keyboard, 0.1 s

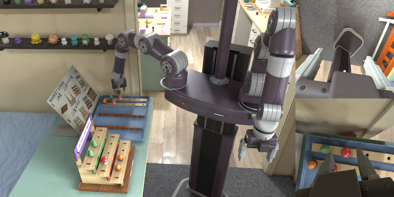R -230 954 1429, -10 88 46, 98 0 22, 51. L 377 741 627, 0 100 0, -100 0 9, 94. Base. Camera 1054, -2 59 81, 100 4 0

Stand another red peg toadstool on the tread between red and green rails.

R> f3 w2
